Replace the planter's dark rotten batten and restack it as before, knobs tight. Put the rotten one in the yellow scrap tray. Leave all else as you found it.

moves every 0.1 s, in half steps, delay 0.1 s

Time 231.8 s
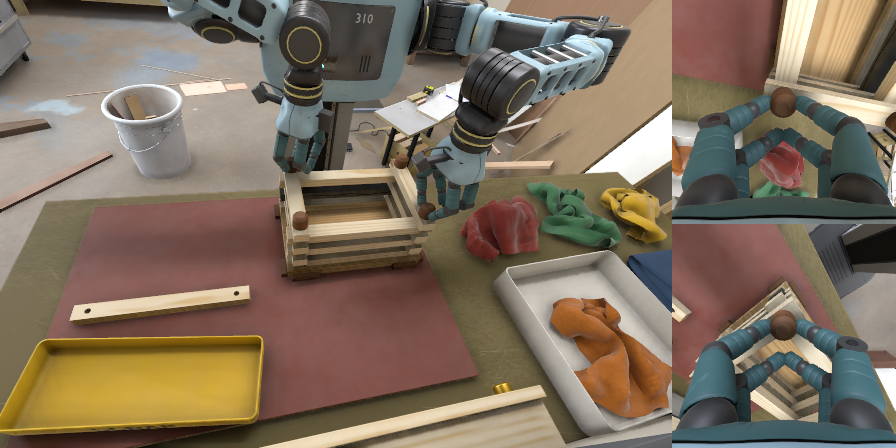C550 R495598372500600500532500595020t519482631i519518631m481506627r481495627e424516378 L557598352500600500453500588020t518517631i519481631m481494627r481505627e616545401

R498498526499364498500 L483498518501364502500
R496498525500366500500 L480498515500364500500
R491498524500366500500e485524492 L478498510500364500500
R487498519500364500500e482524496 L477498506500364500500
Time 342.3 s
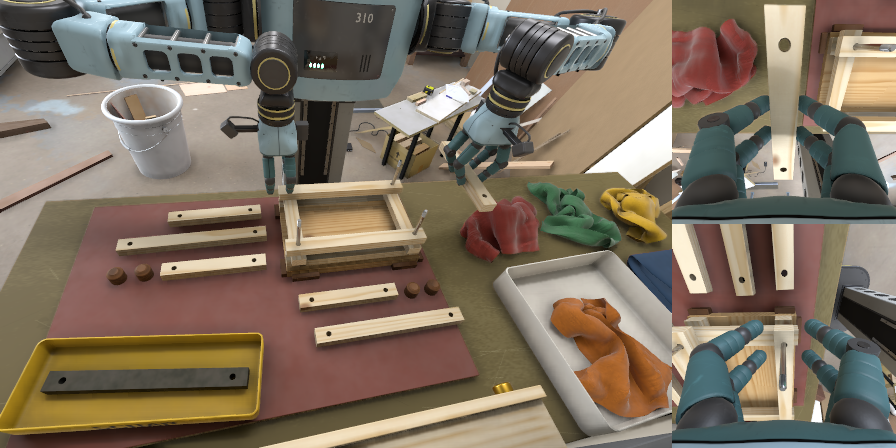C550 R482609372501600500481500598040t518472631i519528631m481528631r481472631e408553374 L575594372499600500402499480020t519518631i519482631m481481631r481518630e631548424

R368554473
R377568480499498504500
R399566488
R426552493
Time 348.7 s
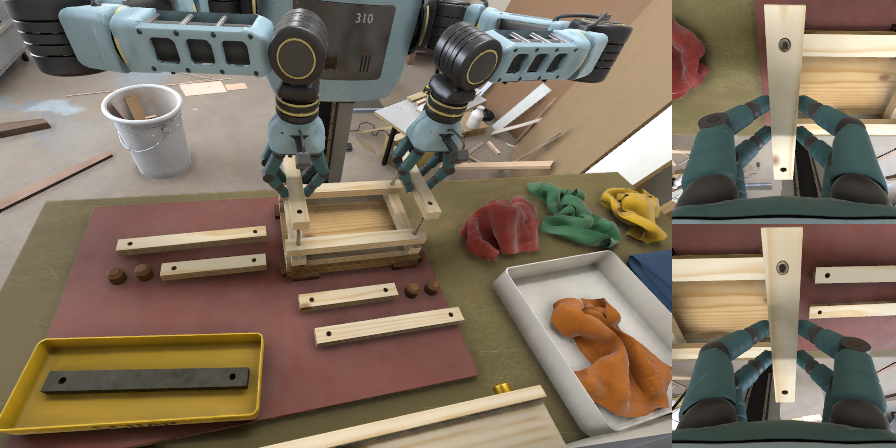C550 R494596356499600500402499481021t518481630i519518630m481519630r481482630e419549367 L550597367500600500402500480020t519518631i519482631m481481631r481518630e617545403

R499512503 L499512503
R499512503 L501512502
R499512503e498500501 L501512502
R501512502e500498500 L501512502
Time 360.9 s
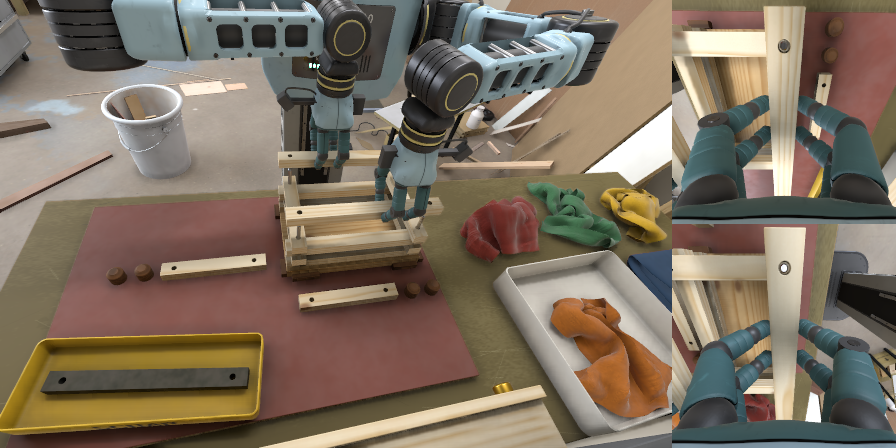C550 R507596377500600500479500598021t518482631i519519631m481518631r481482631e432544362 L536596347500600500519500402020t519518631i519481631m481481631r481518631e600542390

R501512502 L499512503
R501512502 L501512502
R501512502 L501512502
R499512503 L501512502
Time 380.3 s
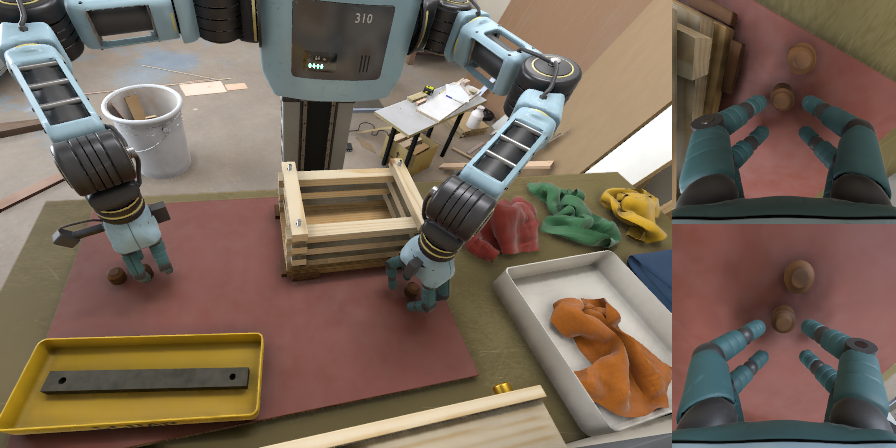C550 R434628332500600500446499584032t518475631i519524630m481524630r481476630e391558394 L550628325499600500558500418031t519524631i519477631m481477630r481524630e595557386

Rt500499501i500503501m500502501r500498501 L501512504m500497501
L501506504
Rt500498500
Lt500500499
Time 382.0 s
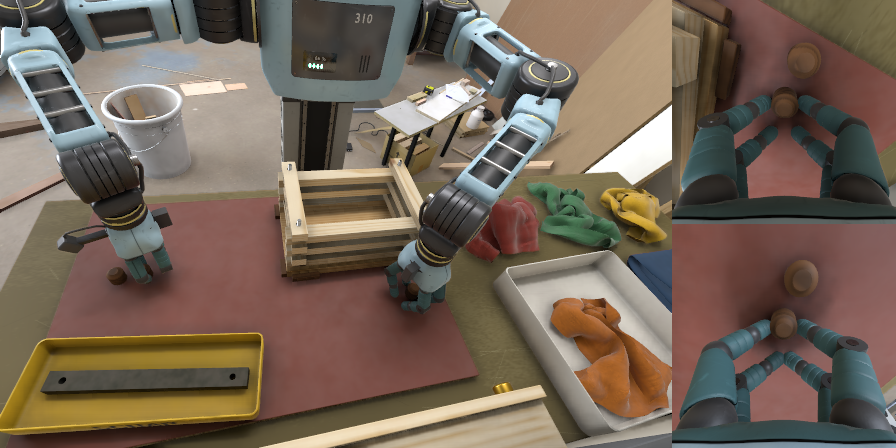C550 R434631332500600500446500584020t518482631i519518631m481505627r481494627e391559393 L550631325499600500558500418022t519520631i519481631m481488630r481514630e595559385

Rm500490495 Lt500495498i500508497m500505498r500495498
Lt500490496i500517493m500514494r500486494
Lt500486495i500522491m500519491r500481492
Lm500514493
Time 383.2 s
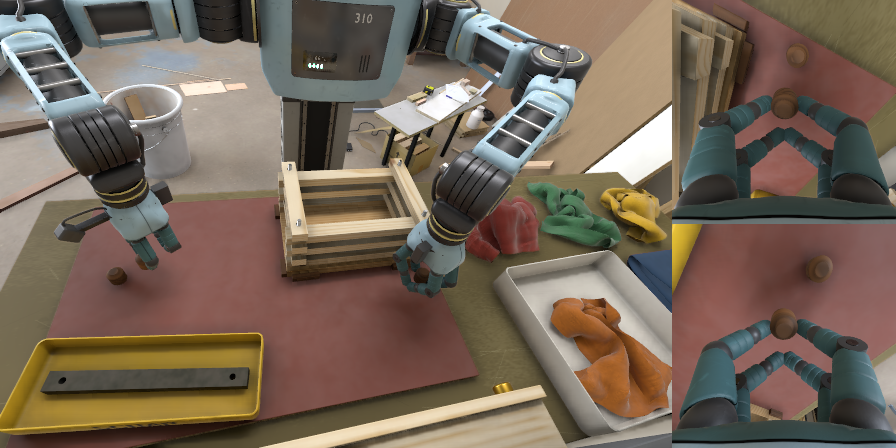C550 R439617332500600500422500562020t518482631i519518631m481505627r481494627e391557393 L550615325499600499558500418020t519518630i519482631m481495627r481506627e596553386

R570404502500380500500e530472458 L501398521500490500500
R571404503500378500500e534466457 L497400547500476500500
R569408504500378500500e538470456 L497408577502460499500
R569424504500378500500 L493430610502444499500
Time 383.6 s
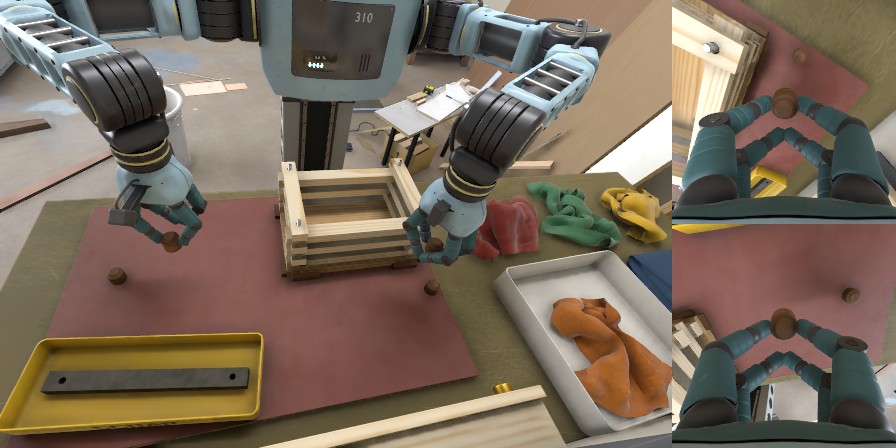C550 R451600332500600500400500494020t518482631i519518631m481505627r481494627e396552386 L549598330500600499565500424020t519518630i519482631m481495627r481506627e599544388

R569444504501378502500 L492454633502432499500
R571470503501378502500 L492478646503424501500e560474553
R570486502502378499500 L491492649503422501500
R570498502502378499500 L493500642503426501500
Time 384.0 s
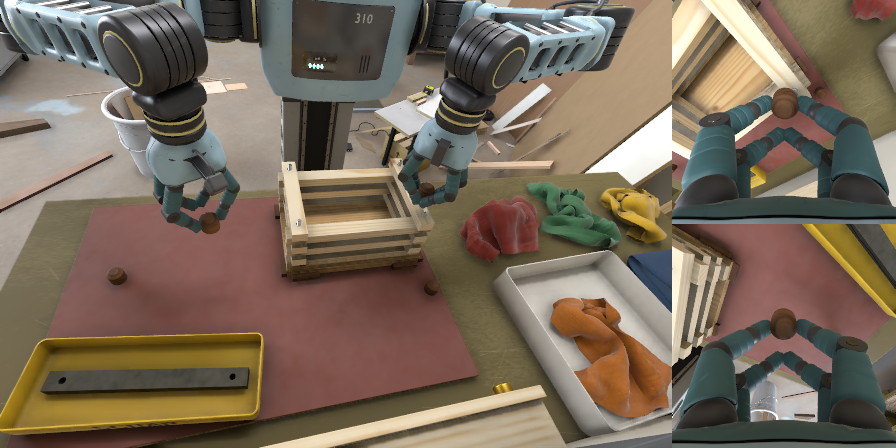C550 R464591332499600500431499427020t518482631i519518631m481505627r481494627e403549379 L548590353500600498590499456020t519518630i519482631m481495627r481506627e609538397

R568500502500378500500 L490504628503434501500
R568500502499378498500 L493510599504450501500
R568500502499378498500e550496466 L495514567505466503500
R568500502500378500500e550496468 L498512537503482501500
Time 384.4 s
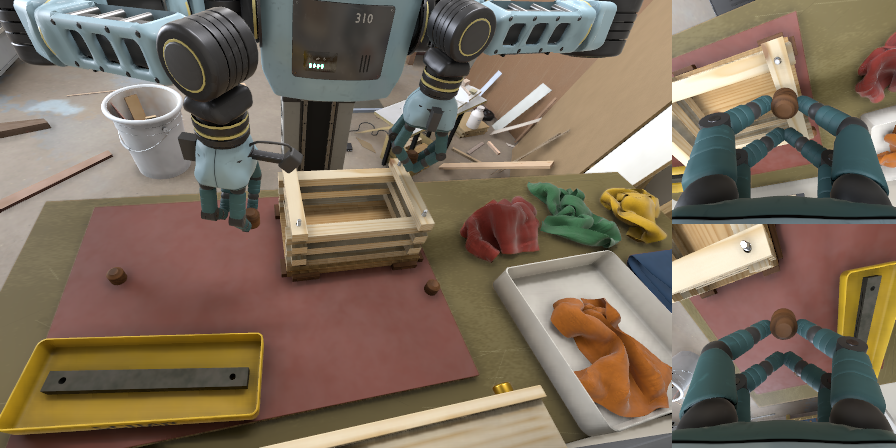C550 R476591332499600500500500400020t518482631i519518631m481505627r481494627e411549372 L546590373500600498600500492020t519518630i519482631m481495627r481506627e616536404

R568500500500378500500e553496469 L499508517503492501500
R564500502500384500500e554500471 L500502506
R560500503500394500500e545498478
R546498504499420498500e537500483
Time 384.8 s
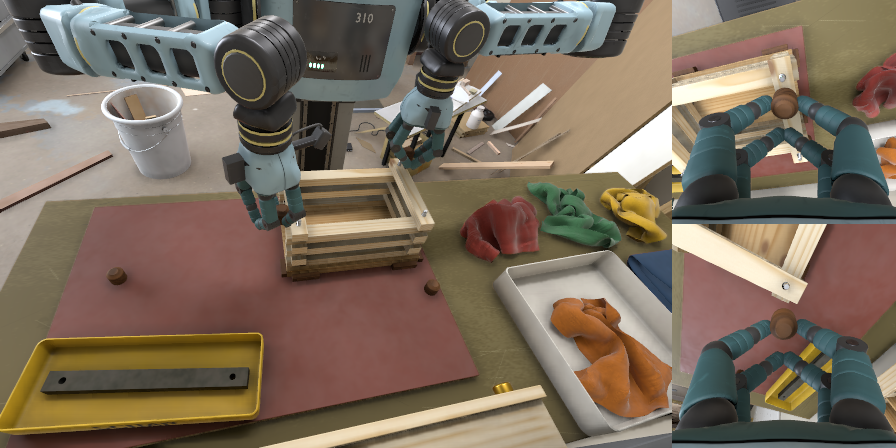C550 R488591332499600500567501425020t518482631i519518631m481505627r481494627e420548367 L546592376500600500600500498020t519518630i519482631m481495627r481506627e617536406

R530498502499446498500
R513498502500472500500
R505498503500488500500
hold
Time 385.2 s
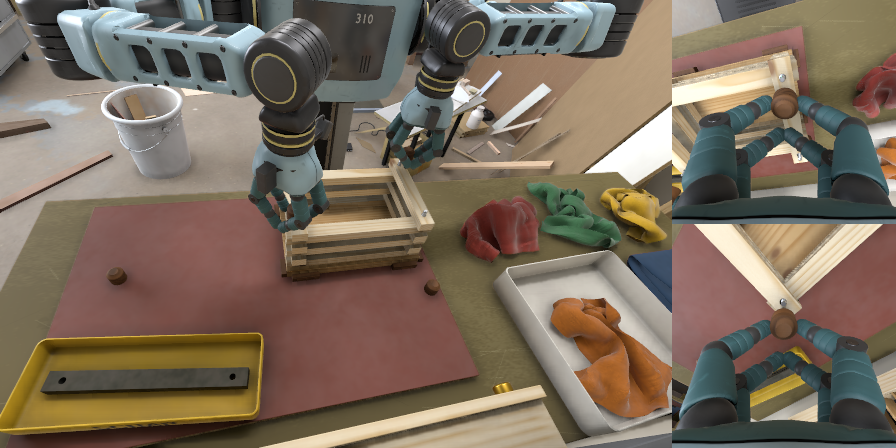C550 R493591332499600500587501450020t518482631i519518631m481505627r481494627e425548364 L546592376500600500600500498020t519518630i519482631m481495627r481506627e617536406

hold
R499500503
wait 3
R496500501
hold
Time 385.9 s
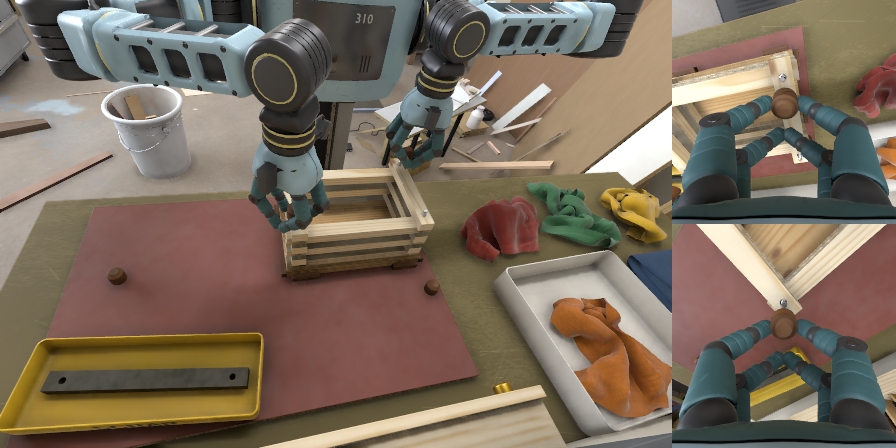C550 R493591332500600500587500451020t518482631i519518631m481505627r481494627e425548364 L546592376500600500600500498020t519518630i519482631m481495627r481506627e617536405

hold
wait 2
R502504506 L498504507
R505508509 L498508513
R506512513 L498512518
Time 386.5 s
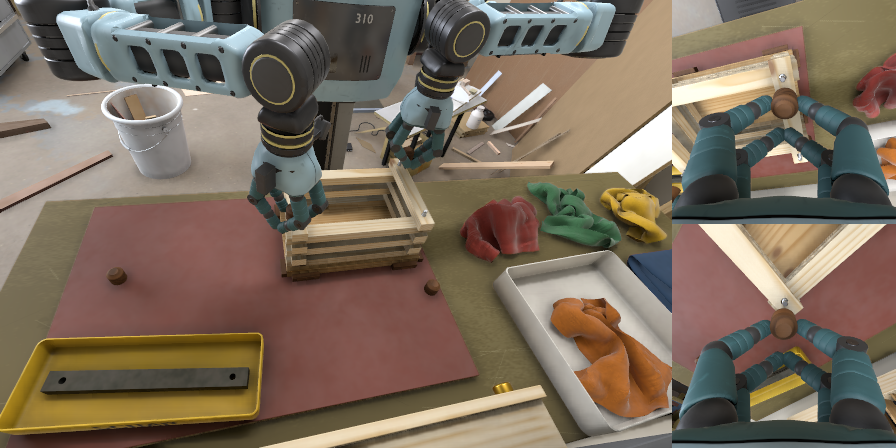C550 R493591332500600500587500451020t518482631i519518631m481505627r481494627e425548364 L546592376500600500600500498020t519518630i519482631m481495627r481506627e617536405

R508514512 L498512518
R508514512 L498512518
R508514512 L497512516
L498508511
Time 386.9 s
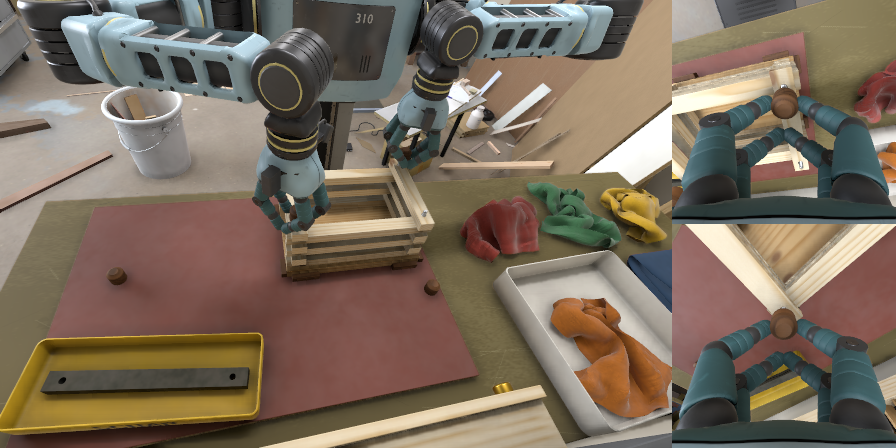C550 R494594334499600500587500451020t518482631i519518631m481505627r481494627e425549364 L546594379500600500600500498020t519518630i519482631m481495627r481506627e617537406

R502504506
hold
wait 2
R499500503 L501500502
R499504503 L501504502
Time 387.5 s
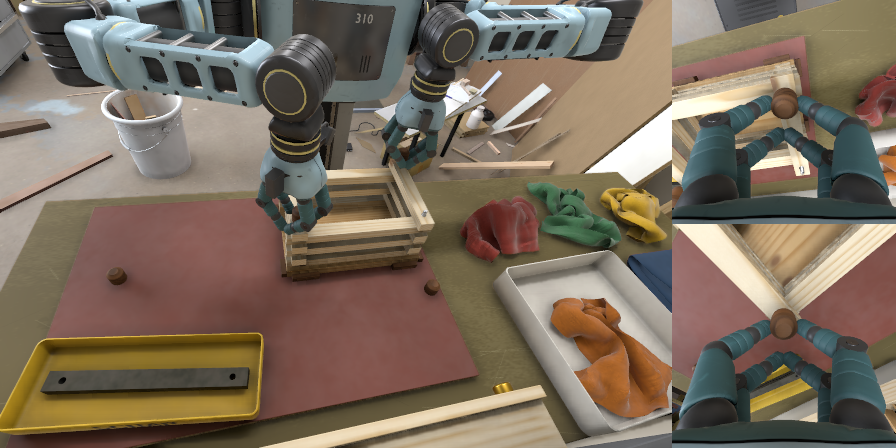C550 R495595335500600500587500451020t518482631i519518631m481505627r481494627e425550364 L545595380500600500600500498020t519518630i519482631m481495627r481506627e618537406

R499508503 L501508502
R499510503 L499510503
R501510502 L499510503
R501510502 L499510503
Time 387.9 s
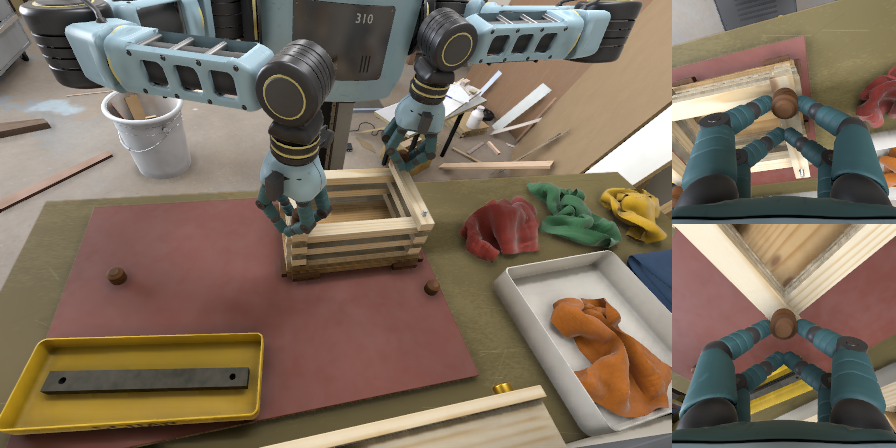C550 R495597335500600500587500451020t518482631i519518631m481505627r481494627e425550364 L546597380500600500600500498020t519518630i519482631m481495627r481506627e618538406

R501510502 L499510503
R499508503 L501508502
R501508502 L501506502
R501506502 L501506502
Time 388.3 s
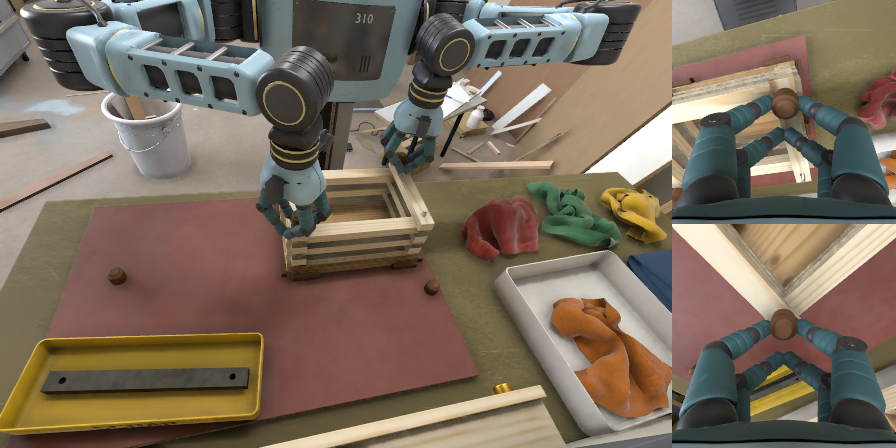C550 R495598334500600500587500451019t518482631i519517631m481505627r481494627e425551364 L546598380500600500600500498019t519519630i519483630m481495627r481506627e618539405

R501502502 L499504503
hold
L501502502
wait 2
R496502506500530500500t500515495i500474488m500488494r500512494 L494502502500530500500t500485494i500522490m500513493r500487493
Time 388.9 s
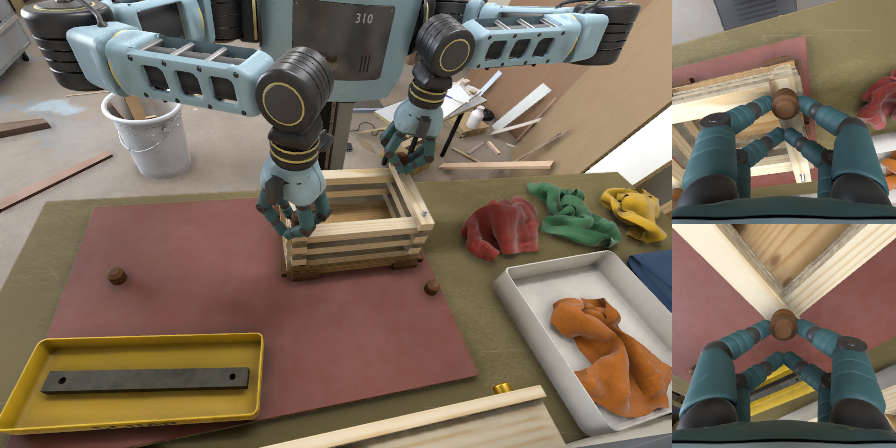C550 R495598334500600500587500451019t518482630i519517631m481505627r481494627e425551364 L546598380500600500600500498019t519519630i519483630m481495627r481506627e618539405

R491502510500564500500t500516494i500474487m500488493 L491502503500564500500i500523490m500514493r500486493
R487502517500602500500 L485502507500600500500
R486502522500622500500 L483502512498622501500
R490502527500636500500 L482502517498636501500e492506488
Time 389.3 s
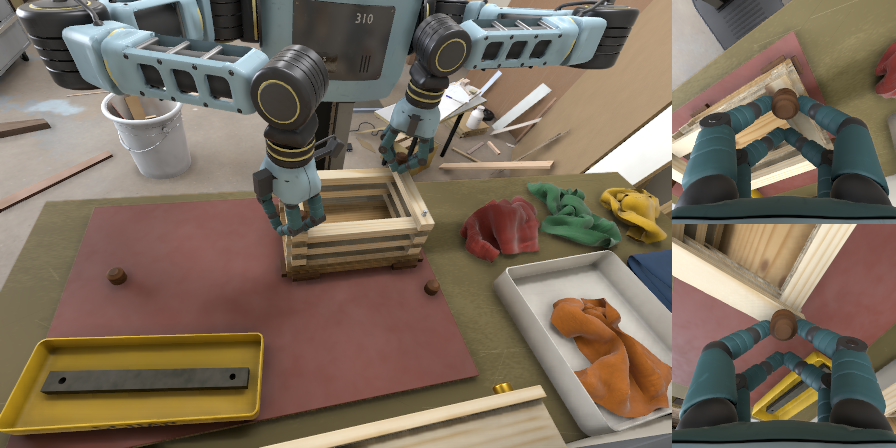C550 R493598336500600500560500420019t518482630i519517631m481505627r481494627e423551365 L544598381499600501591501459019t519518630i519483630m481495628r481506628e617540404

R493502530500640500500 L486502520497640499500
R499502530500640500500 L491502522499642498500
R506502530500640500500e498494501 L494502525500642500500
R512502528503640501500e504490499 L498502526500642500500
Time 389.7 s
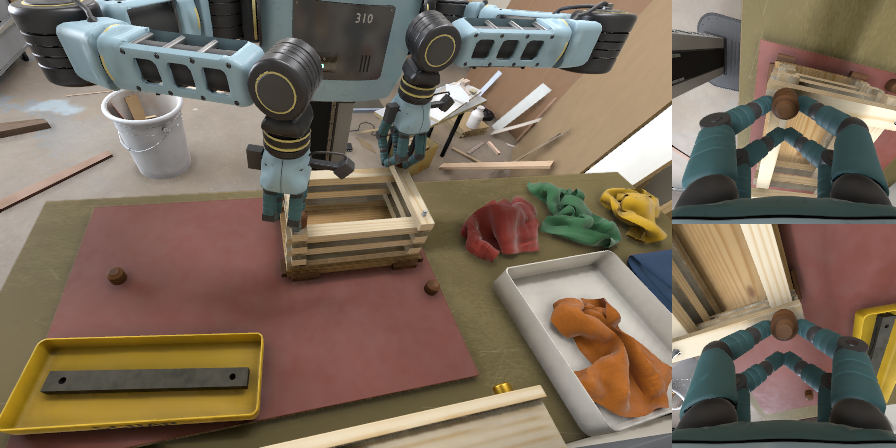C550 R492598340500600500480500402019t518483630i519518631m481505627r481494627e420551366 L542599384500600500529500404019t519519630i519483630m481495628r481506628e616541402

R515502526503642501500e509488497 L504502524500640500500
R520502523502640499500 L508502523500640500500
R523502518500640500500 L511502521500642500500
R527502512500640500500 L517502518500642500500
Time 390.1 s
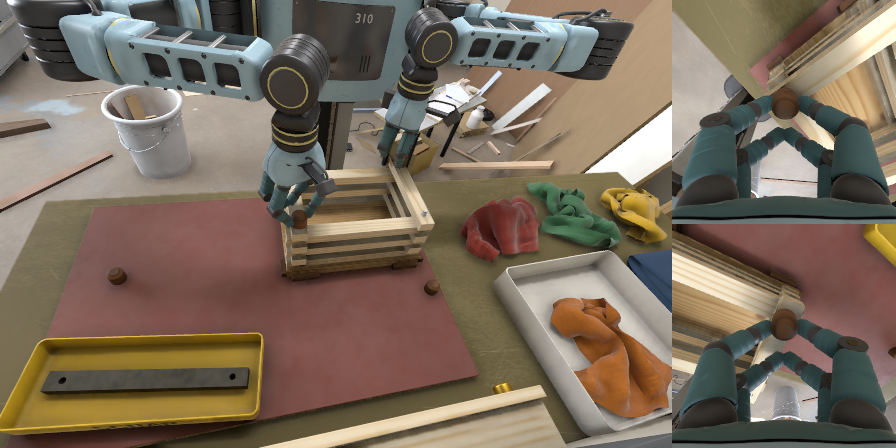C550 R495598343500600500413500451019t518483630i519518631m481505627r481494627e421549366 L542599387500600500447500415019t519519630i519483630m481495628r481506628e617544402

R528502507500640500500 L520502514500642500500e518516517
R528502501502640499500 L522502509500640500500e517512520
R526502495502640499500 L523502505500640500500e517512520
R525502492500640500500 L523502501500642500500e517516520
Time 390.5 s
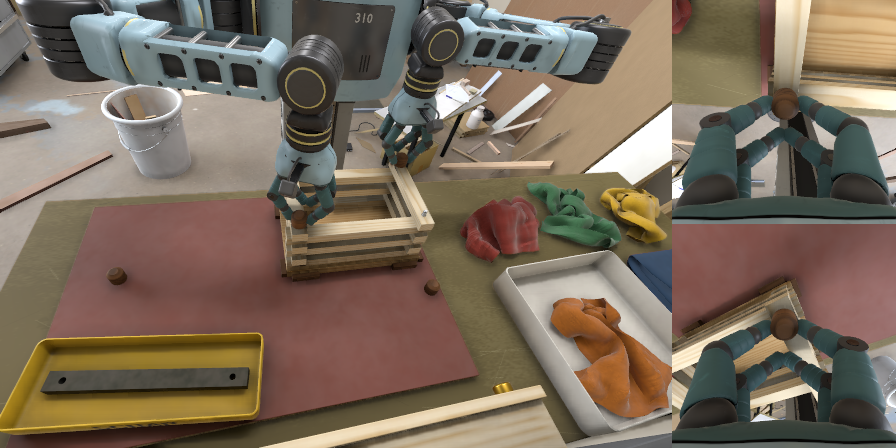C550 R499598344500600500406500533019t518483630i519518631m481505627r481494627e425548364 L546599389501600499401500484019t519519630i519483630m481495628r481506628e619546405

R523502486500642500500 L522502497502642499500e514514516
R517502482499642498500 L520502491502642499500
R512502479499642498500 L517502488502640499500
R507502478499640498500 L514502485500640500500
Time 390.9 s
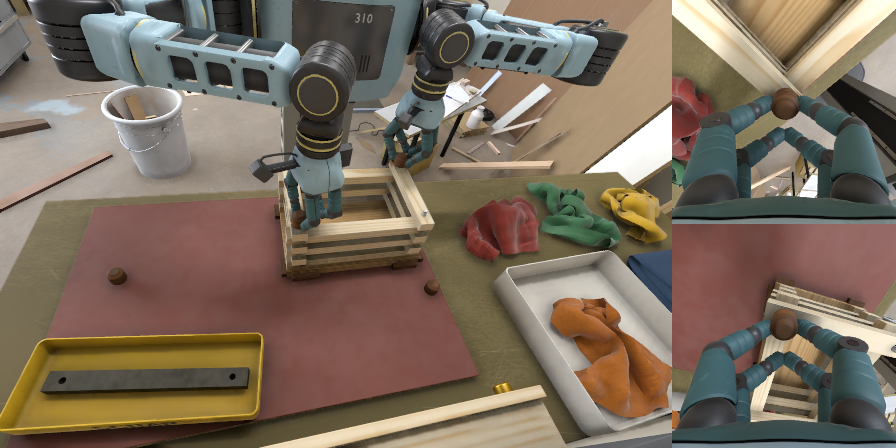C550 R502599341500600500464500593019t518483630i519518631m481505627r481494627e429547363 L549599388500600500424501565019t519519630i519483630m481495628r481506628e622549408

R502502476500640500500e510488499 L509502482500640500500
R497502478500640500500 L504502482500642500500
R490502478500642500500 L502502480500642500500e493506492
R485502482499642498500 L495502480499642498500e491506486
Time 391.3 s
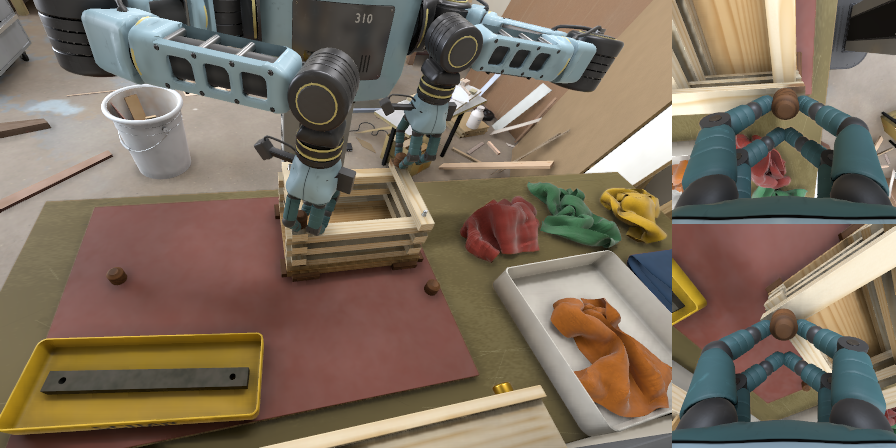C550 R502599337499600500546500589019t518483630i519517631m481505627r481494627e430545363 L550599384500600499498501600019t519518630i519483630m481495628r481506628e623551409

R480502486497642499500 L492502482499642498500e488504483
R478502491498640501500 L487502486499640498500e485506480
R478502497500632500500 L484502491500632500500
R483502499500594500500 L487502494500594500500
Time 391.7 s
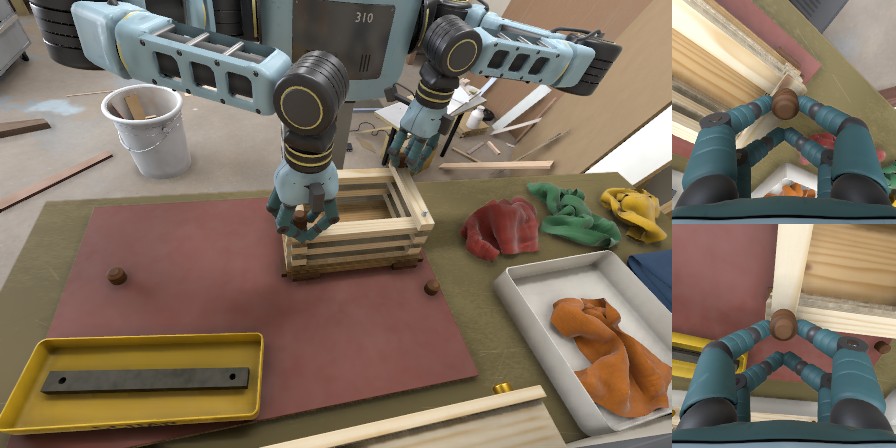C550 R498599334500600500597500524019t518483630i519517630m481505627r481494627e429544364 L549599381500600499574501567019t519518630i519483630m481495628r481506628e621552406

hold
R497500503500516500500
hold
R501502502
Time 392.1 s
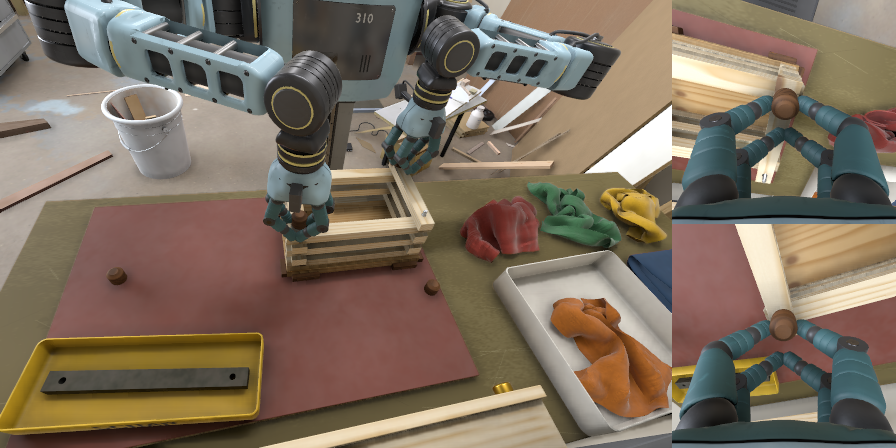C550 R497599334500600500600500493019t518483630i519517631m481505627r481494627e427544364 L547599380499600500591501541019t519519630i519483630m481495628r481506628e620553404

L501500502
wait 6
Lm500513493r500487493
Rt501515495i500475489m500490494r500510494 Lt500486495i500522490m500512493r500488493
Rt500507498i500488496m500496497r500504497 Lt500493498i500511496m500505497r500495497
Rt500499500i500501500m500502500r500498500 Lt500501500i500499500m500498500r500502500
Rt500498500i500502500m500505500r500495500 L501502502t500502500i500498500m500495500r500505500
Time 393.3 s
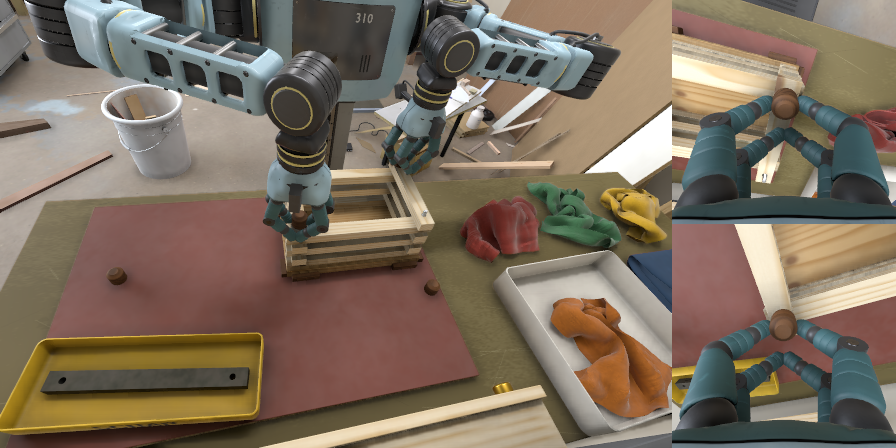C550 R497599334500600500600500493019t518482631i519517631m481505627r481494627e427544364 L547599380499600500591501541019t519519630i519483630m481495628r481506628e620553404

R501502502498498501500t500496500i500504500m500506501r500494501 Lt500504500i500496500m500493500r500507500
R503500501498478501500t500493500i500507500m500513502r500487502 L503502503500480500500t500507500i500494500m500485502r500513502
R510498503498448501500t500493500i500507500m500514503r500487503 L506498506500450500500i500493500m500485502r500513502
R515496506500414500500t500498500i500503500m500512503r500488503 L512498511500414500500t500502501i500496501m500488503r500511503
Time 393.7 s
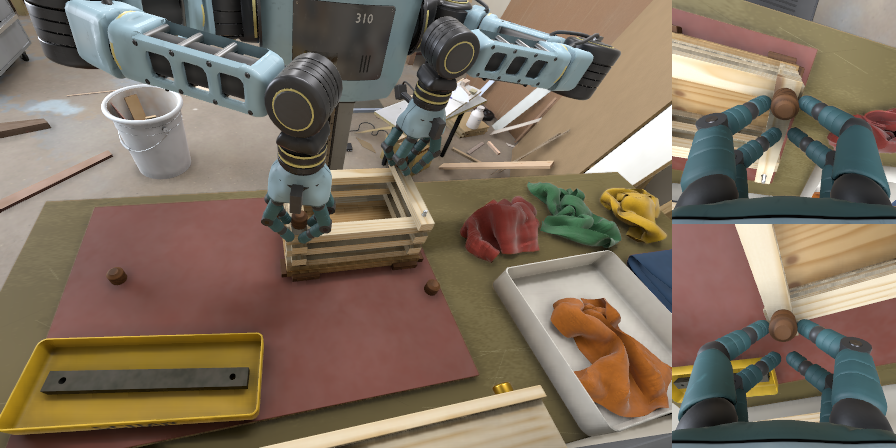C550 R497599334500600500600500496027t518478631i519521631m481512628r481487628e427544364 L548599380499600500590501544027t519523630i519479631m481488628r481513628e620553405

R520496510500388500500i500501500m500508502 L515496514500386500500t500499501m500493502r500507502
R520496514500370500500 L515498518500368500500m500496501
R519498519500364500500 L511498521500362500500e512490517
R513498521500360500500 L505498526500360500500e506484513
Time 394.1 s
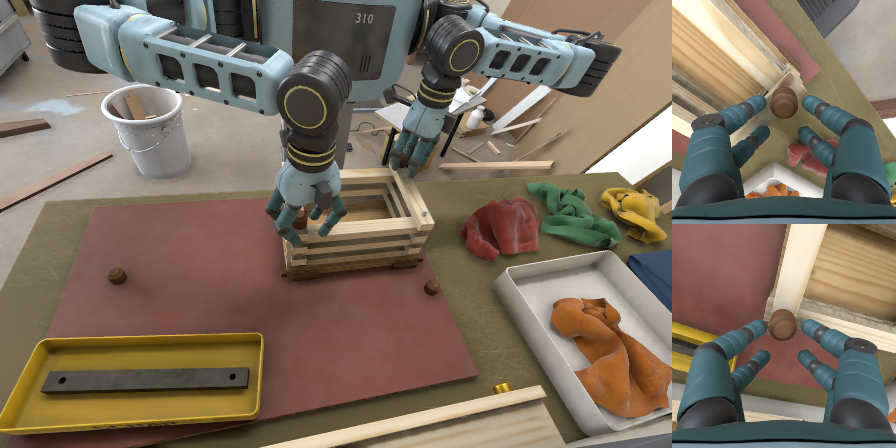C550 R500599335500600500584500555034t518475631i519525631m481523631r481476631e429545363 L550599382500600500548501588034t519525631i519475631m481476631r481524631e622553407

R510498522500360500500 L500498525500360500500
R504500524500360500500 L494498525500360500500
R500500525500362500500 L489498523500360500500
R494500525500362500500e491502503 L486500520500362500500
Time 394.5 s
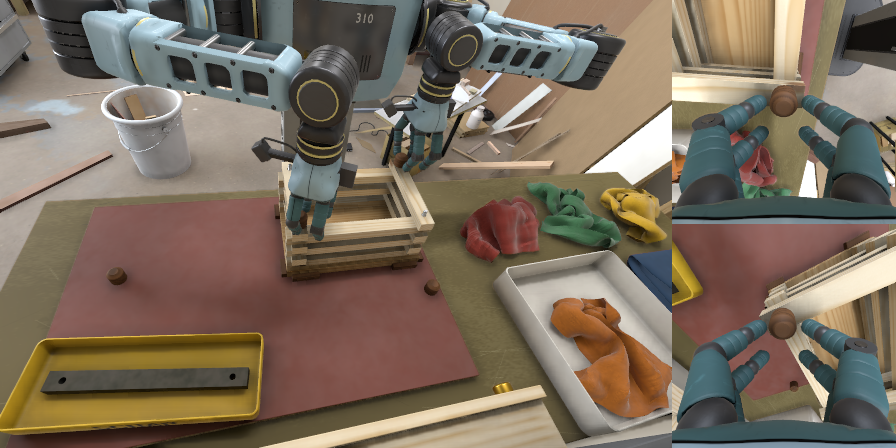C550 R502598338500600500513500599033t518476631i519525631m481524631r481476631e430546363 L551599386500600499465501594033t519525631i519475631m481475631r481524631e623550409

R491498524500360500500 L480500517500362500500e489486487
R486498522500360500500 L479500511500360500500e486484484
R483498518500360500500 L477498508500360500500e483480482
R479500513500360500500 L476500504500360500500
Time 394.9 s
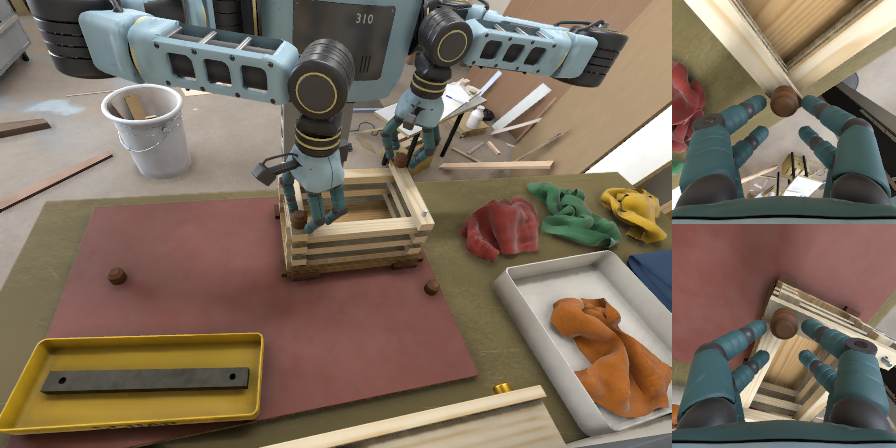C550 R501598342500600500434500575033t518476631i519525631m481524631r481476631e428547363 L548599389501600500406501535033t519525631i519475631m481475631r481524631e621548407

R478500510500360500500 L476498498500360500500
R476500504500362500500 L478500493500360500500
R475500500501362502500 L479498488498360501500
R477500495501360502500 L483500487498360501500e485486486
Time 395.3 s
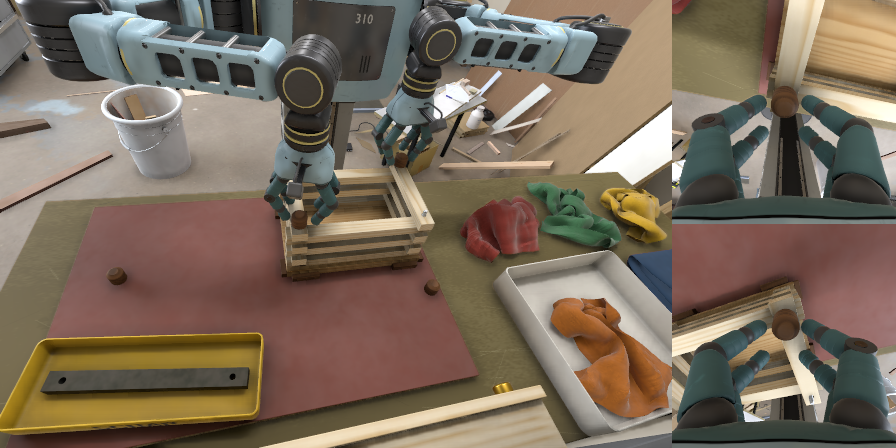C550 R498598344501600500400501499033t518476631i519525631m481524631r481476631e424549365 L544599389501600500412501452033t519525631i519475631m481475631r481524631e618546404

R480498490500360500500 L488500483498360501500e489482491
R483498487500360500500 L494500481500360500500e492482494
R486500484500360500500 L497498480500360500500e495486497
R491500480500360500500 L501498478500360500500e498488501
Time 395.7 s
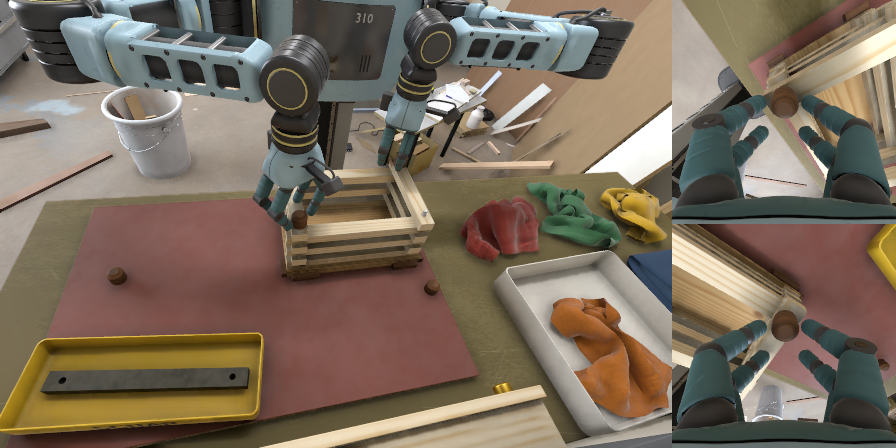C550 R494598342500600500435500424033t518476631i519525631m481524631r481476631e421550366 L541599386500600500479500402033t519525631i519475631m481475631r481524631e616543402

R495500479500360500500 L506498479498360501500e502486506
R501498478500360500500 L511500482498362501500
R506498481500360500500 L516500486498362501500
R511498484500360500500 L520500489500362500500
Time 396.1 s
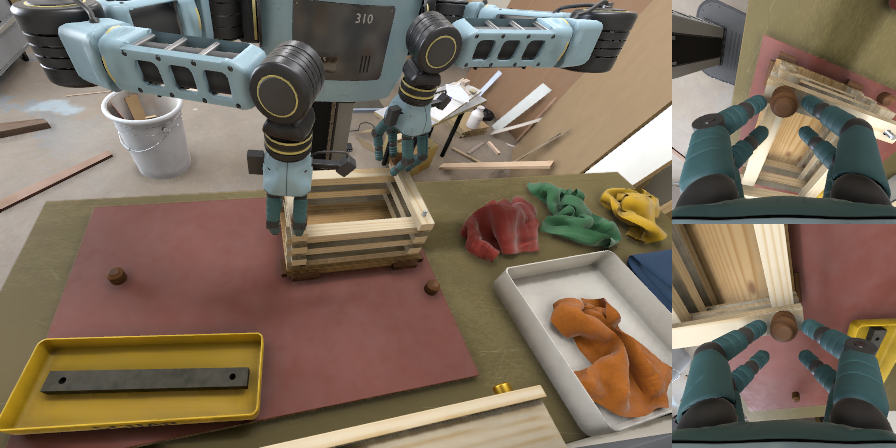C550 R493599338500600500515500401033t518476631i519525631m481524631r481476631e422551365 L542599382500600500560500420033t519525631i519475631m481475631r481524631e616540402

R514500485498362501500e522500490 L521498495500360500500
R514500491498390501500e517494494 L518498498500390500500
R507498496500436500500e511496496 L511498501498436501500e506492511
R503498501
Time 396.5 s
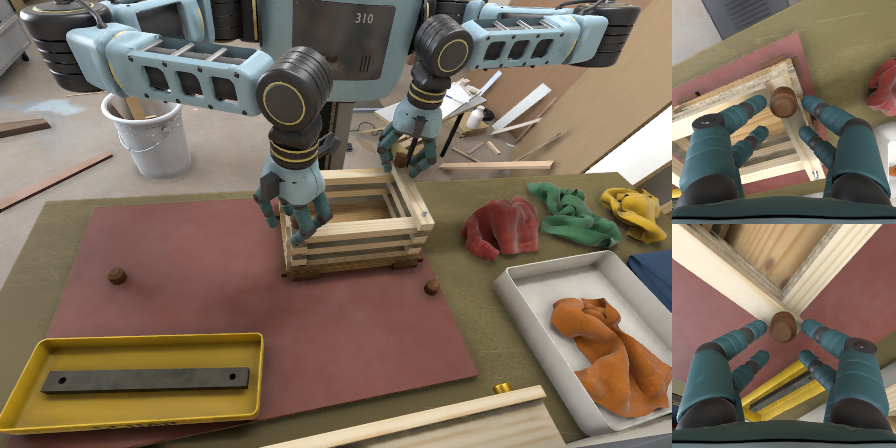C550 R495599335500600500582500443033t518476631i519525631m481524631r481476631e425551364 L546598380500600500599500489033t519525631i519475631m481475631r481524631e618539405

L499498503
hold
Rr500501500 Lt500498500i500502500m500501500r500499500
Rt500510500i500489500m500490500r500510500 Lt500494500i500506500m500511500r500490500
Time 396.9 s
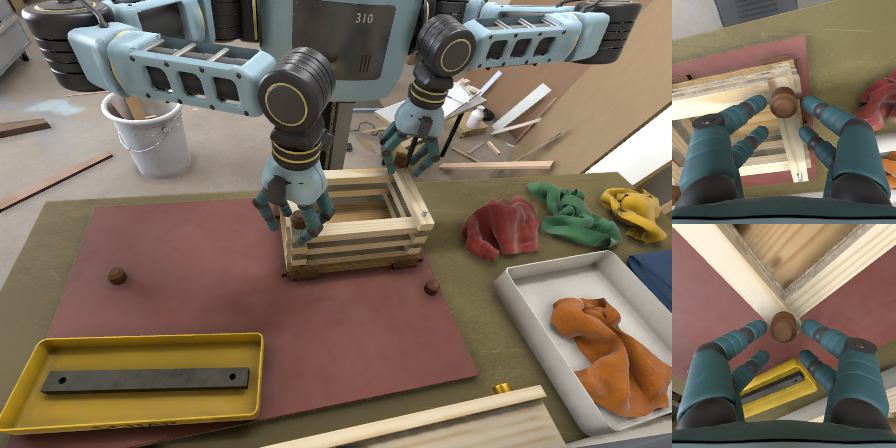C550 R495598335500600500588501452033t518476631i519525631m481524631r481476631e425551364 L546599380500600499600500500033t519525631i519475631m481475631r481524631e618538406

Rt500504499i500494499m500494499r500506499
Rt500504500i500496500m500496500r500504500 Lt500494500i500506500m500505500r500495500
Rt500499500m500496500r500504500 Lt500494500i500506500m500504500r500496500
Lt500498499i500503499
